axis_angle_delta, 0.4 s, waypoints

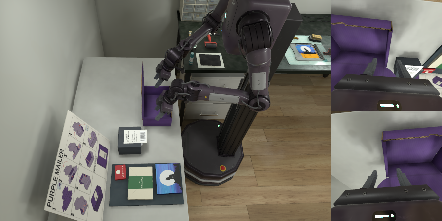R 438 11 112, 41 4 -91, -10 99 0, 55. L 419 233 113, 41 4 -91, -10 100 0, 55. Base. Camera 394 1023 1157, -1 -61 -79, -100 -5 5

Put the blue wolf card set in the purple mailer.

right position: 0.1 0.0 0.6; rotation: -0.43 0.72 -0.55 0.7
left position: 0.0 0.0 0.6; rotation: 0.00 1.00 -0.05 0.4
base: 0.0 0.0 0.0
